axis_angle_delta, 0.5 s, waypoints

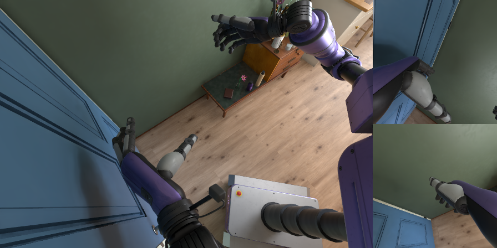R 611 -662 1209, 73 49 -48, 36 -87 -34, 0, tips 113 167 139, 40 141 184, 9 147 194, -23 137 185, -56 120 159. L 741 -157 1338, 4 -86 -51, -99 3 -13, 168, tips 26 19 216, 37 -182 218, 7 -183 219, -22 -184 213, -49 -181 180. Camera 599 28 1867, 12 -39 -91, -98 -18 -5

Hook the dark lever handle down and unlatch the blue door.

right position: 12.1 15.0 -3.5; rotation: -0.21 -0.98 0.02 22.4; thumb: 0.0 0.0 0.0; index: 0.0 0.0 0.0; middle: 0.0 0.0 0.0; ring: 0.0 0.0 0.0; little: 0.0 0.1 -0.1
left position: 0.0 0.0 0.0; thumb: 0.0 0.0 0.0; index: 0.0 0.0 0.0; middle: 0.0 0.0 0.0; ring: 0.0 0.0 0.0; little: 0.0 0.0 0.0
